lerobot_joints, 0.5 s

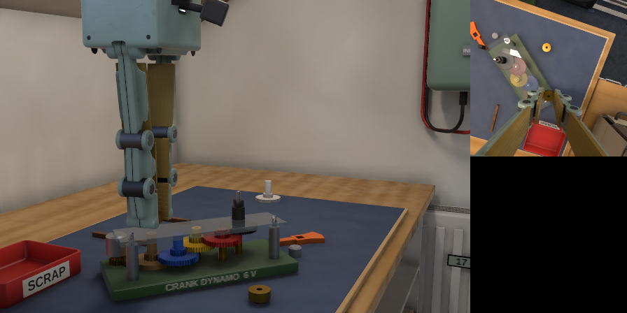R joints 2 49 89 0 42 -12, 900 -28 119, 1 0 -100, -17 99 0, 24. Torso joints 153. Camera 570 426 259, 44 -88 -16, -89 -45 0
{"j1.pos": 1.8, "j2.pos": 48.8, "j3.pos": 89.0, "j4.pos": -0.1, "j5.pos": 41.7, "j6.pos": -11.5, "grip.pos": 13, "t1.pos": 153.3}

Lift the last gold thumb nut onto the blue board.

{"j1.pos": 1.8, "j2.pos": 48.2, "j3.pos": 98.0, "j4.pos": 0.3, "j5.pos": 33.9, "j6.pos": 26.5, "grip.pos": 8, "t1.pos": 153.2}
